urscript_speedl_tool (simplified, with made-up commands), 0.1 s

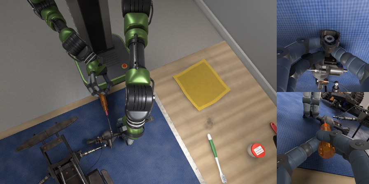R -102 669 249, 29 12 -95, -80 -52 -31, 1, tips 0 -10 143, 12 -1 143, -12 17 145. L -20 694 104, -32 95 1, 31 12 -94, 9, tips 0 20 144, 12 -9 144, -12 -4 145. Camera 722, 6 93 36, 100 -6 0

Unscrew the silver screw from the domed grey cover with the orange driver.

right: speedl(in_tool([0.009, 0.008, 0.000, 0.03, 0.01, 1.49]), a=5)
right: rq_move(255)
right: set_thumb([0.000, 0.000, 0.000])
right: set_index([0.000, 0.000, 0.000])
right: set_middle([0.000, 0.000, 0.000])
left: speedl(in_tool([0.000, 0.000, 0.000, 0.00, 0.00, 0.00]), a=5)
left: rq_move(255)
left: set_thumb([0.000, 0.000, 0.000])
left: set_index([0.000, 0.000, 0.000])
left: set_middle([0.000, 0.000, 0.000])
